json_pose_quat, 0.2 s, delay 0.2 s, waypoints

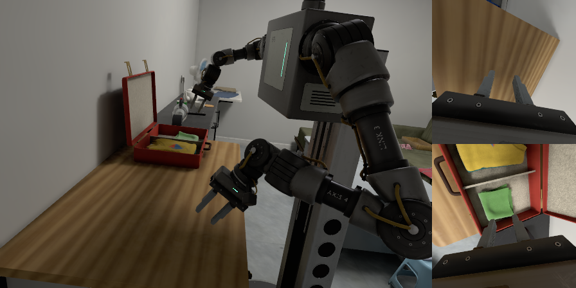R 342 -651 207, 34 -5 -94, 93 -13 35, 35. L 322 251 119, 57 -9 -82, 81 -12 57, 40. Base. Camera 398 898 520, -11 -94 -31, -99 9 10
{"right": {"position": [0.342, -0.651, 0.207], "rotation": [0.133, 0.743, 0.646, 0.115], "gripper": 0.035}, "left": {"position": [0.322, 0.251, 0.119], "rotation": [0.228, 0.724, 0.621, 0.196], "gripper": 0.040}, "base": [0.000, 0.000, 0.000]}

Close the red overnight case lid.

{"right": {"position": [0.363, -0.643, 0.257], "rotation": [0.127, 0.744, 0.647, 0.110], "gripper": 0.039}, "left": {"position": [0.322, 0.250, 0.119]}, "base": [0.000, 0.000, 0.001]}
